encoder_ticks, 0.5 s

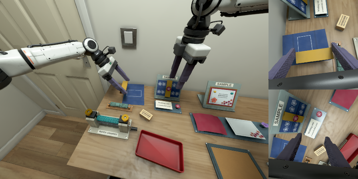R joints 134 30 -126 90 -52 81 129, 480 -180 200, 0 0 -100, -99 -11 0, 66. L joints 96 32 -99 73 127 -67 119, 552 62 104, -5 -58 -82, -100 7 1, 103. Torso joints 301. Base. Head 1 44. Camera 152 2 455, 72 2 -69, 2 -100 0
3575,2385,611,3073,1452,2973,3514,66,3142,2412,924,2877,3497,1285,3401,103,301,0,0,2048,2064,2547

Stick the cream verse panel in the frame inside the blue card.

3500,2281,621,2986,1456,2934,3556,66,3072,2368,919,2733,3514,1245,3234,98,300,0,0,2048,2063,2547
